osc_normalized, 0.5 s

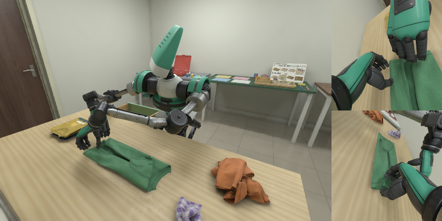R 491 -184 844, 2 8 -100, 35 93 8, 39, tips 15 20 124, 21 74 125, 4 74 126, -12 74 122, -28 76 109. L 604 -131 845, -2 4 -100, -33 94 5, 39, tips 14 -20 124, 21 -74 125, 4 -74 125, -13 -74 122, -28 -76 109. Base. Camera 945 503 1286, -78 -49 -38, -53 85 -1

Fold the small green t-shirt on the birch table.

[-0.008, 0.052, -0.100, 0.046, -0.031, 0.280, 0.17, -0.001, -0.009, 0.000, 0.000, 0.000, 0.000, 0.000, 0.000, 0.000, 0.003, 0.009, 0.000, 0.000, 0.000, 0.000, 0.006, -0.225, -0.120, 0.022, 0.015, -0.288, 0.20, 0.000, 0.000, 0.000, 0.000, 0.000, 0.000, 0.000, 0.000, 0.000, 0.000, 0.000, 0.000, 0.000, 0.000, 0.000, 0.000, 0.000, 0.000]
